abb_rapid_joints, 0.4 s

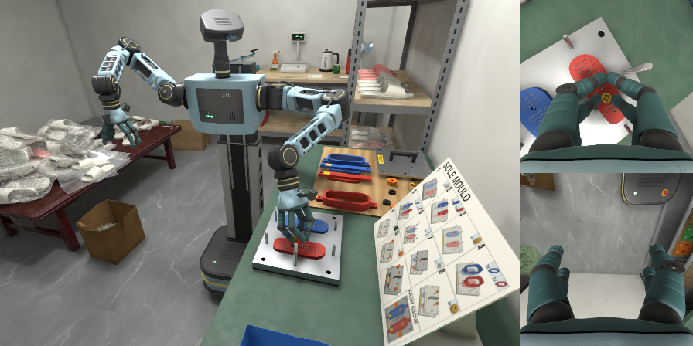R joints 25 132 -21 135 -56 71 112, 302 -360 197, 0 0 -100, 0 100 0, 112, tips 19 -66 131, 19 66 131, -19 66 131, -19 -66 131. L joints 99 59 -113 93 -116 66 7, 589 385 79, 41 28 -87, 78 -61 17, 0, tips 19 7 130, 19 -6 131, -19 -14 131, -19 14 131. Torso joints 683. Base. Camera 1185 431 603, -85 -22 -48, -23 97 -3
T_ROB_R: MoveAbsJ [24.9,132.1,-21.5,134.8,-55.6,71.1,111.7], vmax, fine, tool0;
T_ROB_R: g_MoveTo 111.7;
T_ROB_R: Set_thumb [18.6,-65.8,131.2];
T_ROB_R: Set_index [18.6,65.7,131.2];
T_ROB_R: Set_middle [-18.6,65.7,131.2];
T_ROB_R: Set_ring [-18.6,-65.7,131.2];
T_ROB_L: MoveAbsJ [99.3,58.8,-112.6,92.7,-115.8,66.0,7.2], vmax, fine, tool0;
T_ROB_L: g_MoveTo 0.0;
T_ROB_L: Set_thumb [18.9,7.2,130.1];
T_ROB_L: Set_index [18.6,-5.9,130.6];
T_ROB_L: Set_middle [-18.6,-14.2,130.8];
T_ROB_L: Set_ring [-18.6,14.2,131.0];
Set_torso [682.8];
Set_base [0.0,0.0,0.0];

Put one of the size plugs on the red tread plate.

T_ROB_L: MoveAbsJ [98.7,59.9,-118.3,103.8,-141.2,66.3,9.0], vmax, fine, tool0;
T_ROB_L: Set_thumb [18.9,5.6,129.9];
T_ROB_L: Set_index [18.6,-2.5,129.3];
T_ROB_L: Set_middle [-18.6,-9.5,129.0];
T_ROB_L: Set_ring [-18.6,10.3,128.9];
Set_base [-0.1,0.0,0.0];
